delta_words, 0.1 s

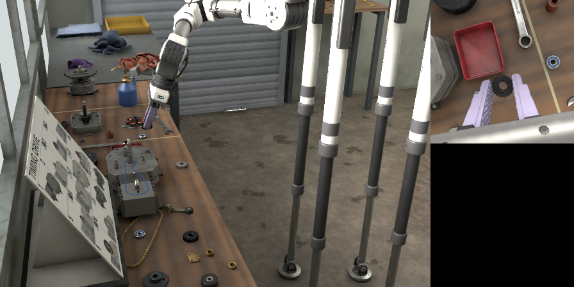R -202 596 1381, -37 93 -6, -16 0 99, 27. Base. Camera 690, 0 43 90, 100 0 0

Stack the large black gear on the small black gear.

R left 38 up 9 away 41 cw 8 close 27 B500500500
